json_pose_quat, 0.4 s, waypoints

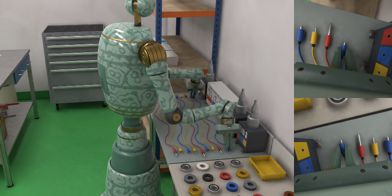R 398 -416 15, -8 -38 -92, -98 19 1, 12. L 534 269 15, 7 37 -93, 98 -21 -1, 12. Base. Camera -472 -1634 908, 30 87 -39, 94 -33 0
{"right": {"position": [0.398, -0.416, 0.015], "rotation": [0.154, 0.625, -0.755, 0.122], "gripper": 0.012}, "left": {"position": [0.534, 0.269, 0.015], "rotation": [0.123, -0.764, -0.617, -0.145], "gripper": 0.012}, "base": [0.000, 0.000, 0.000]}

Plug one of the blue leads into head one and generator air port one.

{"right": {"position": [0.391, -0.362, 0.080], "rotation": [0.123, 0.783, -0.592, 0.149], "gripper": 0.000}, "left": {"position": [0.505, 0.209, 0.081], "rotation": [0.086, -0.884, -0.429, -0.166], "gripper": 0.000}}
